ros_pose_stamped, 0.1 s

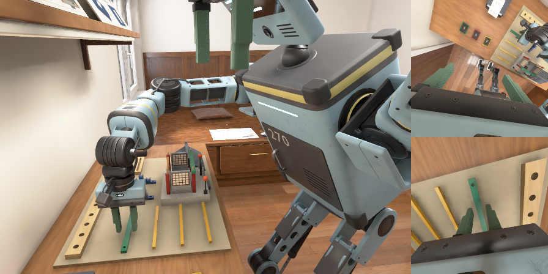R 581 -31 36, 0 0 -100, 97 -26 0, 29. L 438 229 460, 0 0 -100, 0 -100 0, 110. Base. Camera 592 573 478, -34 -88 -34, -93 37 -2
right_pose: {position: {x: 0.5810, y: -0.0309, z: 0.0364}, orientation: {x: 0.793, y: 0.610, z: 0.001, w: 0.001}}
right_gripper: {position: 0.0287}
left_pose: {position: {x: 0.4382, y: 0.2290, z: 0.4595}, orientation: {x: 1.000, y: 0.000, z: 0.001, w: 0.001}}
left_gripper: {position: 0.1100}
base: {forward: 0.0000, left: 0.0000, turn_left: 0.000}

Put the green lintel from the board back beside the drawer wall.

right_pose: {position: {x: 0.5810, y: -0.0309, z: 0.0324}, orientation: {x: 0.793, y: 0.609, z: 0.000, w: 0.002}}
base: {forward: -0.0001, left: -0.0001, turn_left: 0.000}
